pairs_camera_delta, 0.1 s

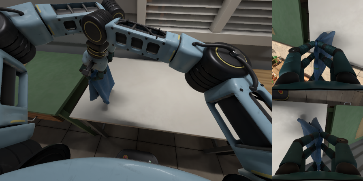R -192 -68 415, -43 46 78, -89 -35 -29, 1, tips 18 -4 130, 19 14 131, -19 12 131, -19 -6 131. L -178 -171 495, -43 48 76, 89 35 29, 1, tips 18 5 130, 19 -12 132, -19 -11 131, -19 8 130. Base. Head 8 52. Camera 578, 1 -61 -79

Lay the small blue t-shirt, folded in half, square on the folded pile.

R: position x=+4 y=-1 z=+1 rotation rx=-0.1 ry=-0.2 rz=+0.2 grip=-1 thumb thumb_x=+0 thumb_y=+24 thumb_z=-16 index index_x=+0 index_y=-37 index_z=-24 middle middle_x=+0 middle_y=-39 middle_z=-27 ring ring_x=+0 ring_y=+34 ring_z=-26 | L: position x=+4 y=-1 z=+1 rotation rx=-0.1 ry=-0.2 rz=+0.2 grip=-1 thumb thumb_x=+0 thumb_y=-24 thumb_z=-16 index index_x=+0 index_y=+39 index_z=-27 middle middle_x=+0 middle_y=+37 middle_z=-27 ring ring_x=+0 ring_y=-35 ring_z=-25 | base forward=+16 left=-21 turn_left=-0.9
